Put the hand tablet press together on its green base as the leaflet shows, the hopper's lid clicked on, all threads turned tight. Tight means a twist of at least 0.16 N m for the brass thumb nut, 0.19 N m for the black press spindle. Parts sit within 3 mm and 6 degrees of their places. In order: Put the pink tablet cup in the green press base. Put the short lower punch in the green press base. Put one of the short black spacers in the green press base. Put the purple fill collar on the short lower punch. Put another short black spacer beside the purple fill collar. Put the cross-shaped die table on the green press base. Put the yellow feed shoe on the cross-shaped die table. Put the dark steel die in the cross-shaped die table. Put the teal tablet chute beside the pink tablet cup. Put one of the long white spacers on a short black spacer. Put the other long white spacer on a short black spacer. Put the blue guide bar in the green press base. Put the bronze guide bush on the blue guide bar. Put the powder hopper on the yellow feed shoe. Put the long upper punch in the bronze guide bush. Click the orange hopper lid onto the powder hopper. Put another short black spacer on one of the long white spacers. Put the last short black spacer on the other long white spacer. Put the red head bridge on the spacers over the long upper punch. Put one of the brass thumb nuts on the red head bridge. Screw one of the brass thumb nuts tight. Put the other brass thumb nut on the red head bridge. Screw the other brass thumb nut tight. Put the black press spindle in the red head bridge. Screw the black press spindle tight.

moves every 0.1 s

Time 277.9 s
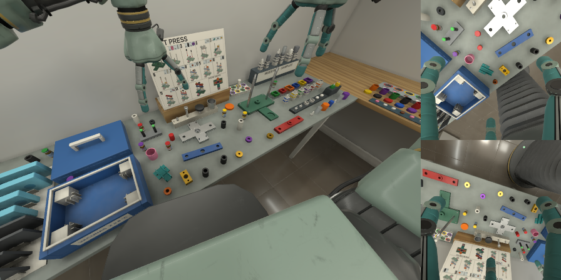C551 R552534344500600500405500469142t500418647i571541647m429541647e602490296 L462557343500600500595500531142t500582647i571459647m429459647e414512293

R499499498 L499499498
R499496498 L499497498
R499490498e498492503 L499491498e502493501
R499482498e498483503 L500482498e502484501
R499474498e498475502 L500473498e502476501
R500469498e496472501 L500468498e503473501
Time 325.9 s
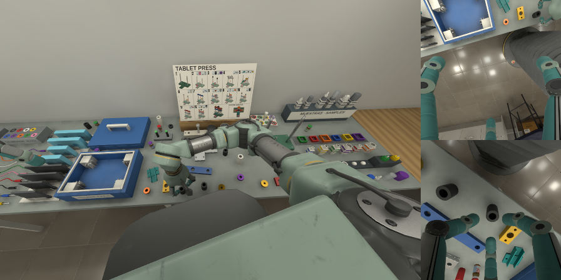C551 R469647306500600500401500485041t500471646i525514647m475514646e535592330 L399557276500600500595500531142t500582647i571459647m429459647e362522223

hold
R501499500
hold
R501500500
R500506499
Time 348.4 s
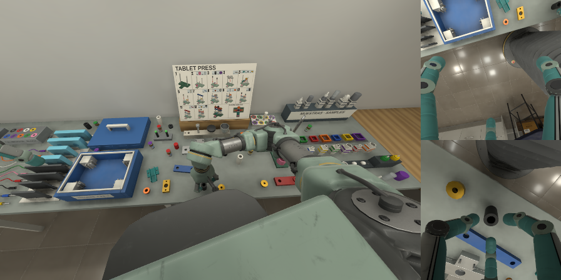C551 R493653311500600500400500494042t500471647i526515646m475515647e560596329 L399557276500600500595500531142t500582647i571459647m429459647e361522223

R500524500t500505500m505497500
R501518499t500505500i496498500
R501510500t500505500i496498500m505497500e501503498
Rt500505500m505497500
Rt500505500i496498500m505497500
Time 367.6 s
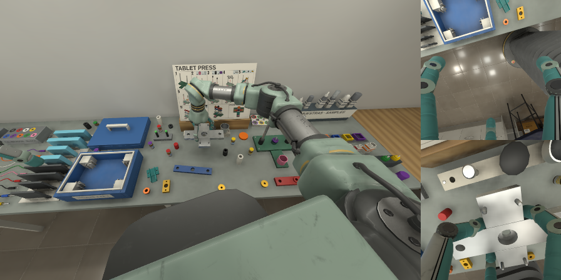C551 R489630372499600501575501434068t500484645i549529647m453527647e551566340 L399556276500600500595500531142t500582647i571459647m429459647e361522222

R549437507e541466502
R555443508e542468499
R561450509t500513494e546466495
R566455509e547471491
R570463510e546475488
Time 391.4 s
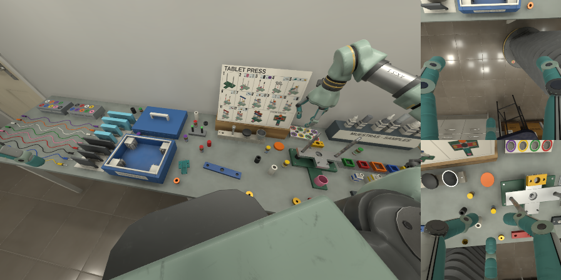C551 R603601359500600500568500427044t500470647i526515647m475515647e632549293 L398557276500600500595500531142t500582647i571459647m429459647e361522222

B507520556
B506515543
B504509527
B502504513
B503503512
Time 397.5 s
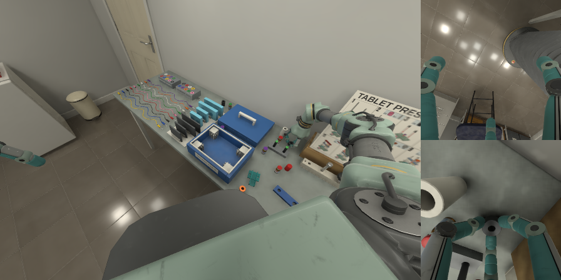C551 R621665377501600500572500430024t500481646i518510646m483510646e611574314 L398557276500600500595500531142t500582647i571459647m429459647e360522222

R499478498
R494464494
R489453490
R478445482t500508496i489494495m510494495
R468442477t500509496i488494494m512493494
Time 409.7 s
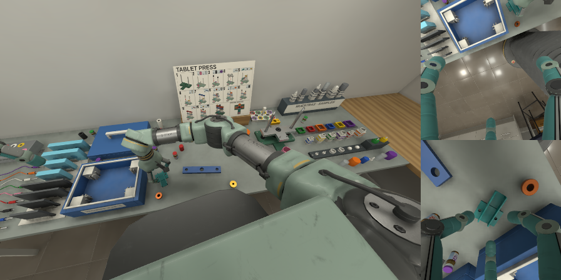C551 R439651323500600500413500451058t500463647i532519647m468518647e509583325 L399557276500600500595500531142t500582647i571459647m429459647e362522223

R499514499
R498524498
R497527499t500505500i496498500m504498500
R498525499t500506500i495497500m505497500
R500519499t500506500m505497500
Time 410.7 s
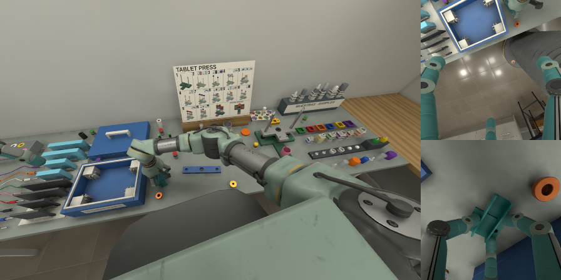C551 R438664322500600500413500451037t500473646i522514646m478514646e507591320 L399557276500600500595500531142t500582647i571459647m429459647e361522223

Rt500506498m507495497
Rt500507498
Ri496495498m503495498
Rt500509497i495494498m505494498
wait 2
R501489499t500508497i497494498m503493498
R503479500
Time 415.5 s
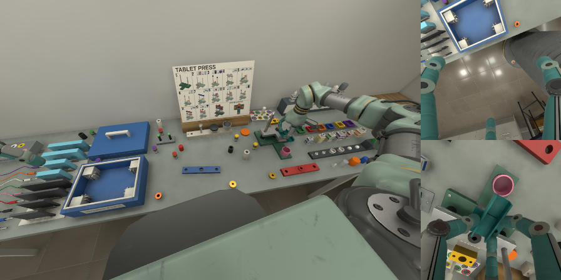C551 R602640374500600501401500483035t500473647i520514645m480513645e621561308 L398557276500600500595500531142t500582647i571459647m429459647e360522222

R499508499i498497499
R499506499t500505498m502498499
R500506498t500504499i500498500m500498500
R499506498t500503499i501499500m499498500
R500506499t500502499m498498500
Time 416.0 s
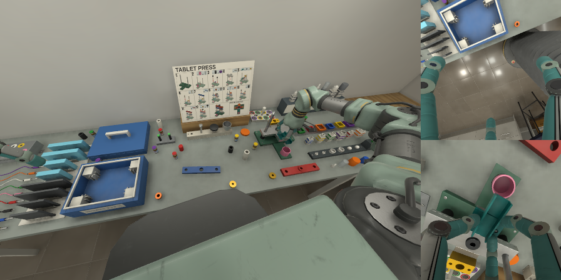C551 R601644374500600501401500483035t500473647i520514645m480514646e620563309 L398557276500600500595500531142t500582647i571459647m429459647e360522222

R500504499i502499500
Rt500502499m498499500
Ri501499500m499498500
Rt500504499i498497499m502497499
hold
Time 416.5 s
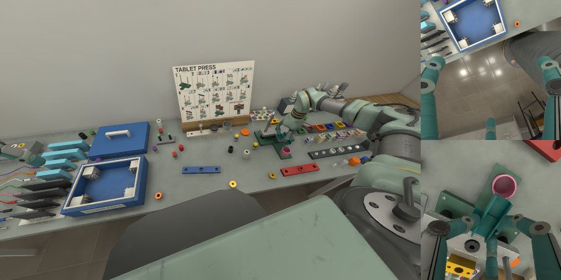C551 R601645374500600501401500483035t500473647i521514645m479514646e620563309 L398557276500600500595500531142t500582647i571459647m429459647e360522223

Rt500505498
Rt500505499
R499499498t500504499i499498500
hold
Rm500497500
R499498499i500498500
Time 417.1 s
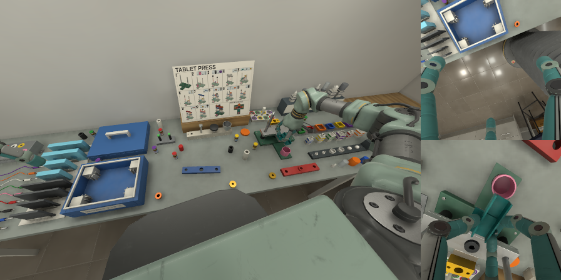C551 R601645374500600501401500483035t500473647i520514646m480514646e620563309 L398557276500600500595500531142t500582647i571459647m429459647e360522223

Rt500503499m500498500
Ri501499500m499498500
Rt500502499m499499500
Rt500501500
Rt500501500i499500500m501500500
Rt500499500i501501500m499501500
Rt500497500i503501500m497501500
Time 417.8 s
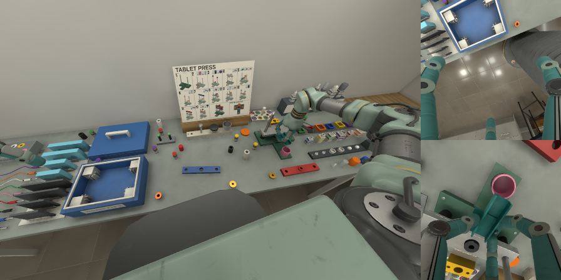C551 R601645374500600501401500483037t500472647i521515646m479515646e620563309 L398557276500600500595500531142t500582647i571459647m429459647e360522223

R499494499t500496500i504502500m496502500
R500484498500498500500t500493500i507503500m493503500
R499472495500494500500i507503501m493503501
R497460489500488500500t500497500
R495454480500481500500t500503499i500499500m500499500
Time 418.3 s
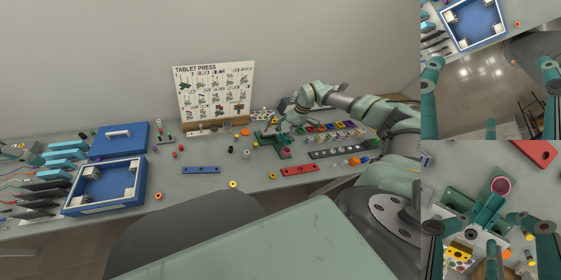C551 R601637372500600501403500476052t500465647i529518647m471518647e622560307 L398557276500600500595500531142t500582647i571459647m429459647e360522222

R493451471500475500500t500503500i499498500
R491453466500473500500t500505500i496497500m504497500
R490455465499474500500t500503499i496497499m504497499
R491461469499479500500t500503500i498498500m502498500
R494470476499485500500t500503499i497498499m503498499
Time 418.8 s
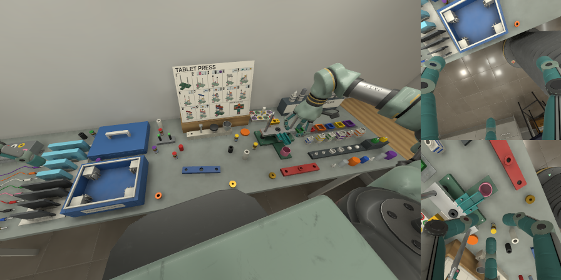C551 R597614357500600501421501439042t500471646i525514646m475515646e630552296 L398557277500600500595500531142t500582647i571459647m429459647e360522223

R496481485499492501500t500501501i500500501m500500501
R498491492
R499496497500499500500
hold
R500498499500500500500
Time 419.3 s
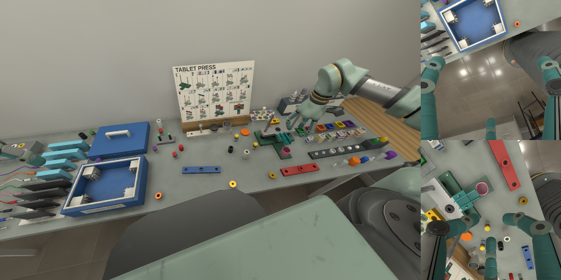C551 R596611355500600500424500435042t500471647i525514647m475515647e631551293 L398557277500600500595500531142t500582647i571459647m429459647e360522223

hold
B500501503
B501503514
R499499499 B503505528
B504508543
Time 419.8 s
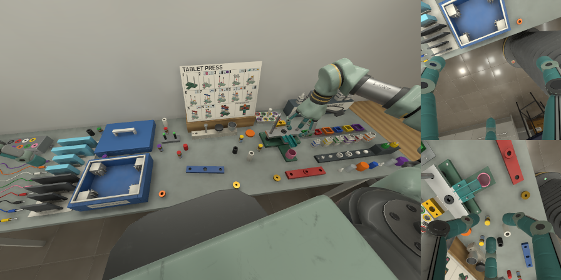C551 R595611355499600500424500435042t500471647i525514647m475515647e632551291 L398556277500600500595500531142t500582647i571459647m429459647e360522225

B504511555
B505514565
B506515570
B506515573
B505514573
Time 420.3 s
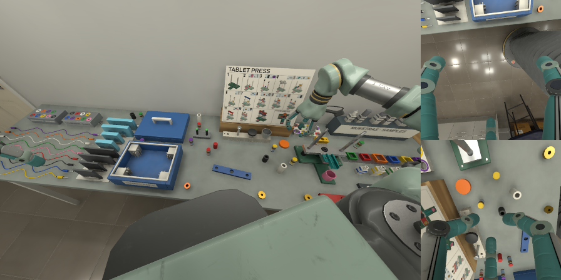C551 R596611355500600500424500435042t500471647i525514647m475515647e635551289 L398557276500600500595500531142t500582647i571459647m429459647e362522226

B505514570
B504512562
B504510552
B503508540
B502506526
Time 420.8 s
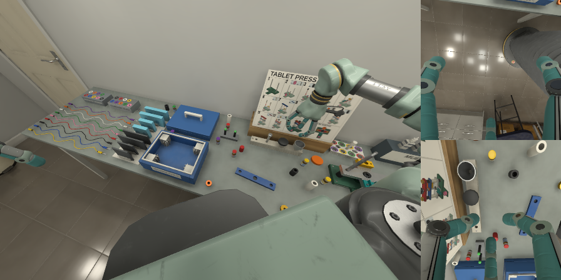C551 R596611355500600500424500435042t500471647i525514647m475515647e633551292 L399557276500600500595500531142t500582647i571459647m429459647e361522224

B501502512
B502501509
B504502519
B506505535
B508506549
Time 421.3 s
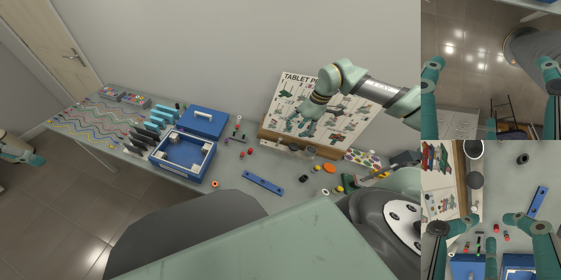C551 R595612355499600500424499435042t500471647i525514647m475515647e631551291 L398556277499600500595501531142t500582647i571459647m429459647e359522225

B510508560
B511509568
B512510573
B512510574
B512510572
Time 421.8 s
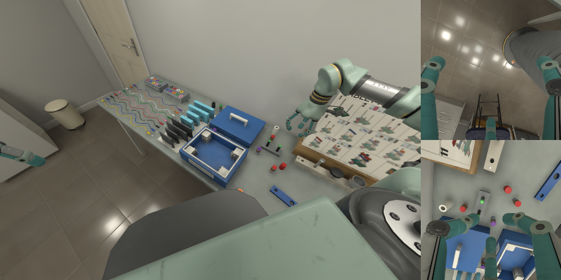C551 R596611355500600500424500435042t500471647i525514647m475515647e634551289 L398557276500600500595500531142t500582647i571459647m429459647e361522226

B511509567
B509508559
B507507548
B506505534
B504502519
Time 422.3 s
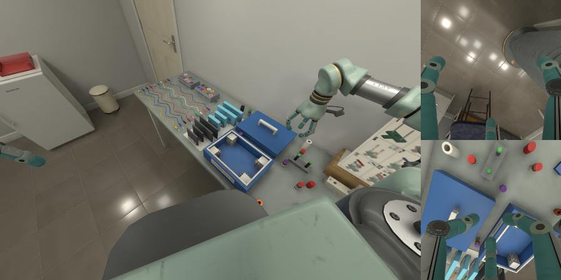C551 R596611354500600500424500435042t500471647i525514647m475515647e633551292 L399557276500600500595500531142t500582647i571459647m429459647e361522223

hold
hold
hold
hold
hold
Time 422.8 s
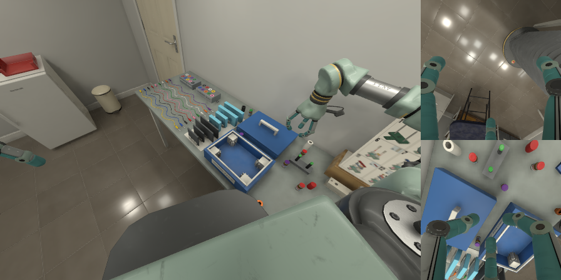C551 R596611355500600500424500435042t500471647i525514647m475515647e631551293 L398557277500600500595500531142t500582647i571459647m429459647e360522223

hold
R507495501
R518491504
R534488509
R545488513
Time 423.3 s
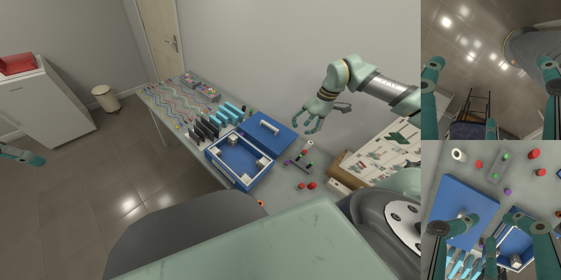C551 R604608357500600500424500435042t500471647i525515647m475515647e632551292 L398557277500600500595500531142t500582647i571459647m429459647e361522223

R556493517
R562500519
R561513519
R554525516500499499500
R543541513
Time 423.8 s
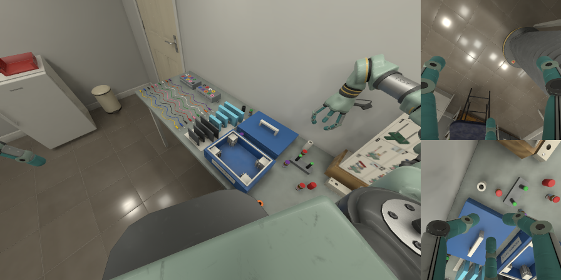C551 R631614366499600499425499434042t500471647i525515647m475515647e630551295 L398557277500600500595500531142t500582647i571459647m429459647e360522223

R534552510
R522556506
R513552503
R505541500
R501528499
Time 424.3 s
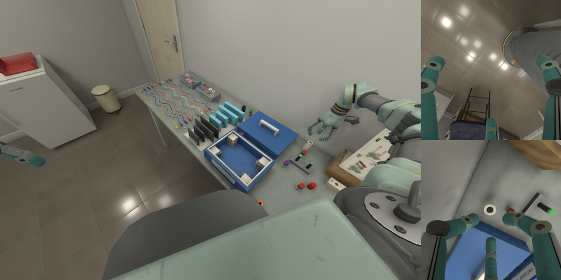C551 R640637368500600499425499434042t500471647i525514647m475515647e625559302 L398557277500600500595500531142t500582647i571459647m429459647e360522222

R500514498
hold
hold
R499498499
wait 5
R499497499
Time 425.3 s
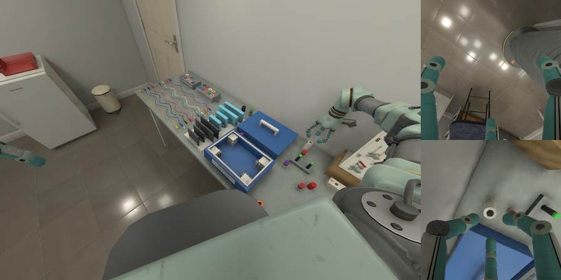C551 R640640369500600500425500434042t500471647i525514647m475515647e625561302 L398557277500600500595500531142t500582647i571459647m429459647e360522223

hold
R499498499
hold
hold
R500505498
R500513498
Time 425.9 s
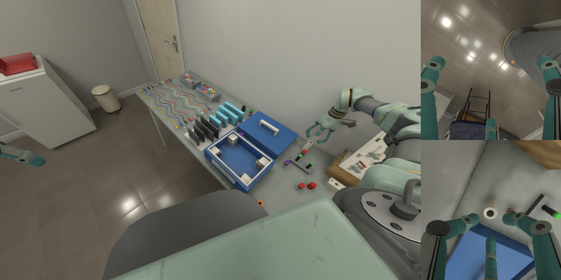C551 R640641369500600500425500434042t500471647i525514647m475515647e625561303 L398557277500600500595500531142t500582647i571459647m429459647e360522223

R500522498
R500526499t500505500i495497500m505497500
R500523499t500506500
R500517499t500506500i495497500m505497500
R499509499t500506499i495497499m505497499
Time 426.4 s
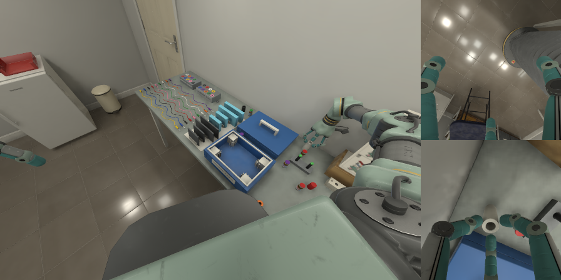C551 R640651369500600499425499434031t500477647i521512647m479512647e622567305 L398557277500600500595500531142t500582647i571459647m429459647e360522222

Rt500506500i495497500m505497500
Rt500506500i495497500m505497500
Rt500500499i499500500m502499500
Rt500503498i495497497m505497497
Rt500507496i491495495m509495495
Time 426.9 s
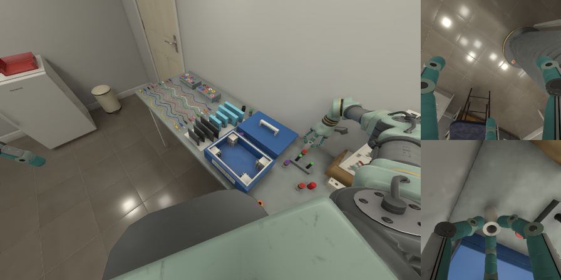C551 R640653369500600500425500434023t500481646i517510647m483510647e621567306 L398557277500600500595500531142t500582647i571459647m429459647e360522223

Rt500510496i488493494m511493494
R500496498
R499488498
R499478498t500508497
R498463499501499500500
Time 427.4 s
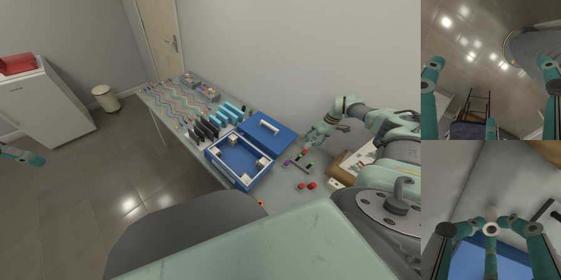C551 R640648368500600500425500434022t500482646i517509646m483509646e623565305 L398557276500600500595500531142t500582647i571459647m429459647e360522222

R495451498
R488439498
R481433497500499500500
R474430497
R470430497499498500500
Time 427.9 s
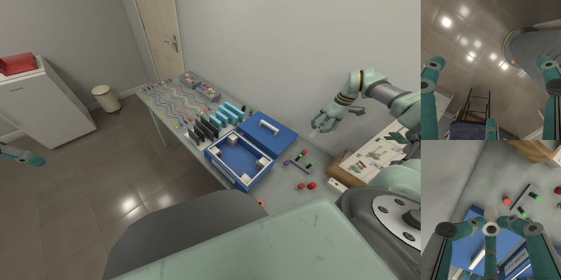C551 R632619368500600501426501433022t500482646i517509646m483509646e629554298 L398557277500600500595500531142t500582647i571459647m429459647e360522223

R465432497
R463435497
R463442496500499500500e496485507 Le500500501
R466450497
R474462497
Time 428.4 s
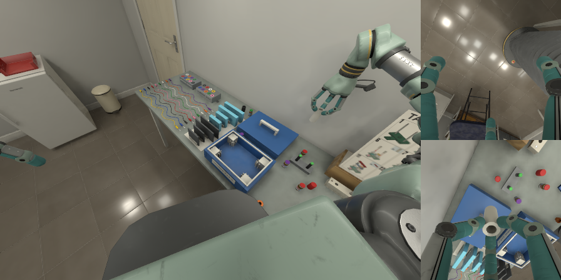C551 R616592367501600501427501431022t500482646i517509646m483509646e629547298 L398557277500600500595500531142t500582647i571459647m429459647e360522223

R481474497
R489486498
hold
hold
hold
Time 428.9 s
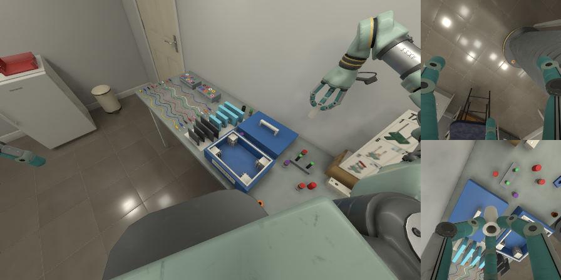C551 R613587367500600500427500431022t500482646i517509646m483509646e627546300 L398557277500600500595500531142t500582647i571459647m429459647e360522223

R500499498
B500500499
B498498492
B494496478
B489493462
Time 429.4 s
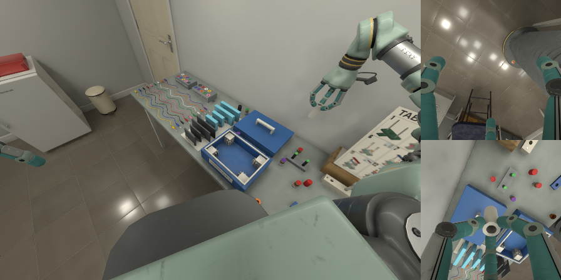C551 R613587367501600500427501431022t500482646i517509646m483509646e627546301 L399557276500600500595500531142t500582647i571459647m429459647e361522220

B485491448
B481488438
B479487431
B479487428
B480488429
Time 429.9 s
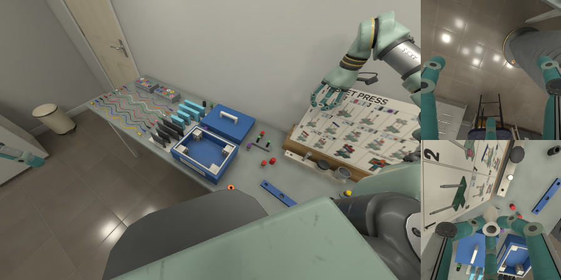C551 R613588367500600500427500432022t500482646i517509646m483509646e624546304 L398556276500600500595500531142t500582647i571459647m429459647e358522219

R496498500500499500500 B481489435
B484491444
B488493456
B492495471
B496497487
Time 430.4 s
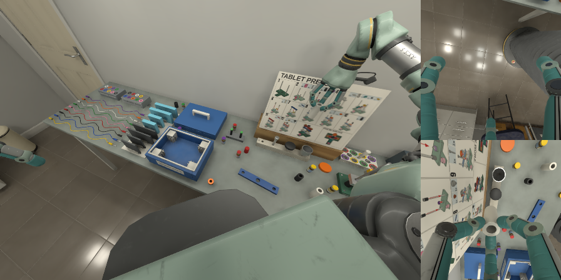C551 R612588367500600500428500431022t500482646i517509646m483509646e626546301 L398557277500600500595500531142t500582647i571459647m429459647e359522223

B498497490
B497494480
B494490464
B491486450
B488482439
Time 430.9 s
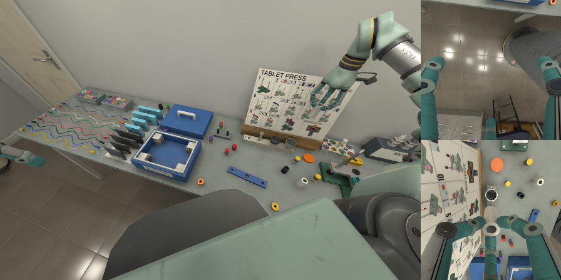C551 R613587367501600500428500431022t500482646i517509646m483509646e626546302 L399557276500600500595500531142t500582647i571459647m429459647e361522219

B487480432
R503499498 B487479428
B487480429
B488481434
B489484444
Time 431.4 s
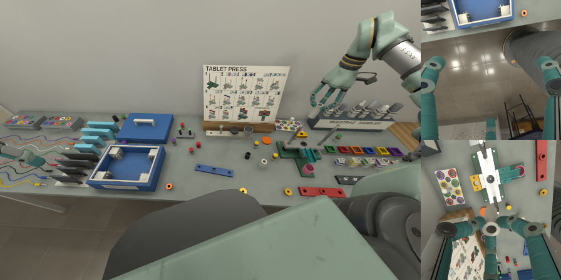C551 R612588367500600500428500431022t500482646i517509646m483509646e624546302 L398557276500600500595500531142t500582647i571459647m429459647e358522219

Ri490495495 B492488455
B495492469
B498496485
hold
hold
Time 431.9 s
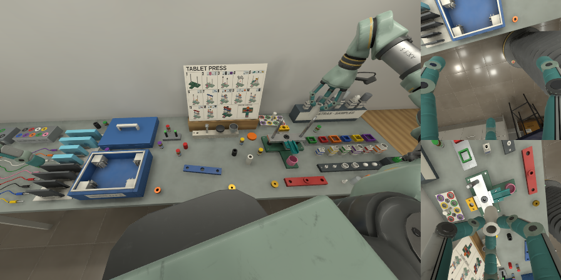C551 R612588367500600500428500431022t500482646i517509646m483509646e627546300 L398557277500600500595500531142t500582647i571459647m429459647e360522223

hold
hold
hold
hold
hold
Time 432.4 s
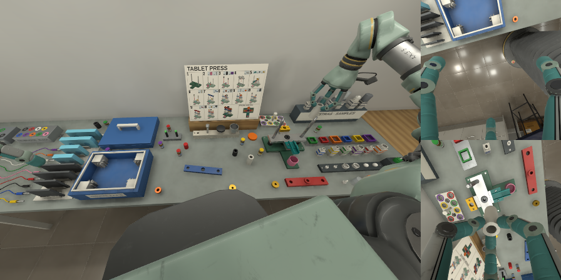C551 R613588367500600500428500431022t500482646i517509646m483509646e627546300 L398557276500600500595500531142t500582647i571459647m429459647e360522223

hold
hold
hold
hold
R506498501
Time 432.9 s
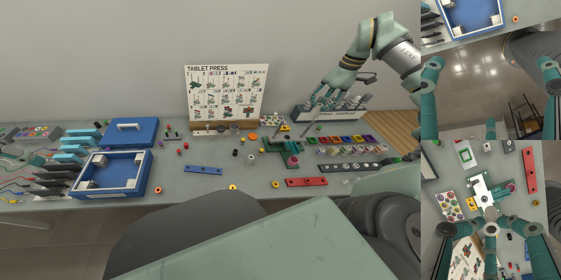C551 R613588367500600500428500431022t500482646i517509646m483509646e628546300 L398557277500600500595500531142t500582647i571459647m429459647e360522223

R513498506
R522498512500501500500
R528500516
R530504517500501500500
R528508515
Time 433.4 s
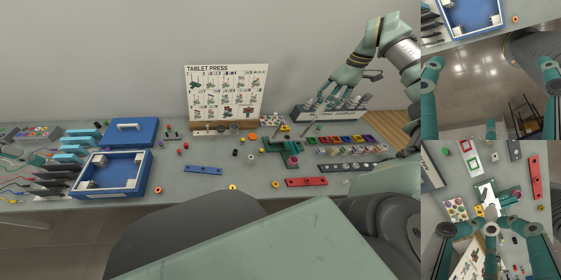C551 R624589374499600500427499432022t500482646i517509646m483509646e624545304 L398557277500600500595500531142t500582647i571459647m429459647e360522223

R520511510500501499500
R512512505
R504507501501501499500
R501502499
hold
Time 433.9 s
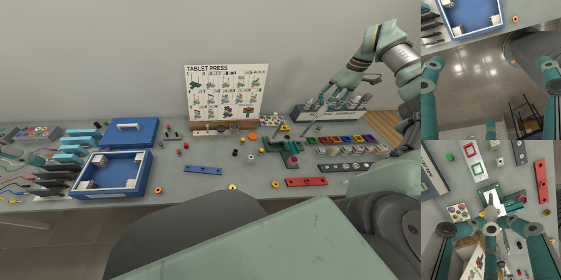C551 R629593376500600500426500433022t500482646i517509646m483509646e622546307 L398557276500600500595500531142t500582647i571459647m429459647e360522222

hold
hold
R500504499500500501500
R500510499499500502500
R500515499499500502500m512494494
R500517499
